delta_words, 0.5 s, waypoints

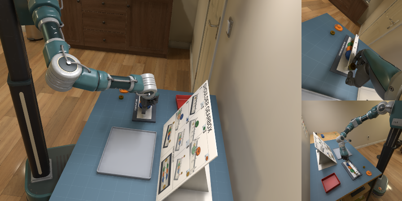R 24 740 1004, 0 100 0, 16 0 99, 18, tips 17 24 106, 17 69 107, 7 43 74, -10 40 66, -21 39 60. Base. Camera 801, 4 57 82, 100 -7 0

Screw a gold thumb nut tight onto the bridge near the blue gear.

R away 4 ccw 53 open 1i500500500m500500499r500500499l500500500 B500500500
